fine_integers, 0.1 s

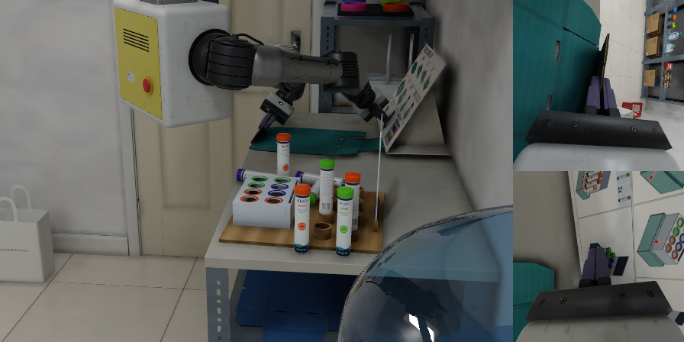R 759 59 923, 76 7 -64, 62 -37 70, 0. L 424 241 897, -77 -17 -62, -57 61 55, 3. Base. Camera -741 -1607 1528, 49 80 -34, 85 -52 0
75864,5918,92328,20570,14487,10183,0,42394,24134,89728,10619,-19844,-3039,288,0,0,0

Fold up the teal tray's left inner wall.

76132,5503,92096,20580,14503,10194,500,41943,23847,89412,10616,-19835,-2994,9,1,0,0
